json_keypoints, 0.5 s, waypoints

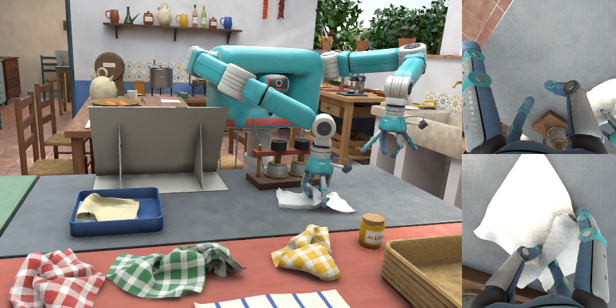R 506 -17 24, 0 0 -100, -23 -97 0, 0, tips 0 3 121, 75 0 122, 0 15 122, -84 0 118. L 474 261 136, 0 1 -100, 100 -8 0, 28, tips 0 21 123, 96 0 108, 0 -20 123, -96 0 108. Base. Camera 1489 -644 452, -91 32 -26, 32 95 4
{"right": {"points": [506.5, -17.3, 144.3, 508.3, -7.7, 24.2, 503.7, -27.1, 24.3], "thumb": [0.0, 2.6, 121.5], "index": [75.4, 0.0, 121.8], "middle": [0.0, 15.2, 121.8], "ring": [-84.0, 0.0, 118.2]}, "left": {"points": [474.2, 259.4, 255.7, 497.8, 259.2, 135.7, 450.4, 263.1, 135.8], "thumb": [0.0, 20.8, 123.1], "index": [96.3, 0.0, 108.4], "middle": [0.0, -20.3, 123.5], "ring": [-96.5, 0.0, 108.3]}, "base": [0.0, 0.0, 0.000]}

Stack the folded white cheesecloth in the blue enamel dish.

{"right": {"points": [514.2, -45.5, 267.7, 515.1, -36.3, 147.7, 512.1, -56.7, 147.8], "thumb": [0.0, 28.8, 96.9], "index": [75.6, 0.0, 122.2], "middle": [0.0, -22.5, 90.1], "ring": [-85.4, 0.0, 117.6]}, "left": {"points": [473.9, 259.5, 255.9, 497.4, 259.4, 135.8, 450.4, 263.2, 135.9], "thumb": [0.0, 20.9, 122.9], "index": [96.0, 0.0, 108.9], "middle": [0.0, -20.5, 123.5], "ring": [-95.6, 0.0, 108.7]}}
